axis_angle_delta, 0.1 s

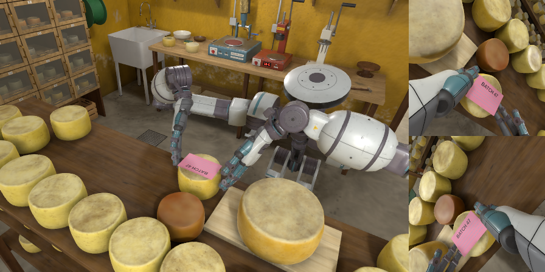R 562 -255 145, 17 94 -30, 48 -35 -81, 35, tips 73 128 92, 38 177 119, 6 189 126. L 565 -185 149, -6 -96 -29, -53 -21 82, 35, tips 72 -128 92, 38 -177 119, 6 -190 126. Camera 1208 92 694, -72 -38 -58, -49 87 4

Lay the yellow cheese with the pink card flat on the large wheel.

right position: 0.1 1.0 -0.4; rotation: -0.85 0.48 -0.19 0.2; gripper: 3.5; thumb: 0.0 0.0 0.0; index: 0.0 0.0 0.0; middle: 0.0 0.0 0.0
left position: 0.0 -1.0 -0.3; rotation: 0.74 0.45 0.50 0.2; gripper: 3.5; thumb: 0.0 0.0 0.0; index: 0.0 0.0 0.1; middle: 0.0 0.1 0.0
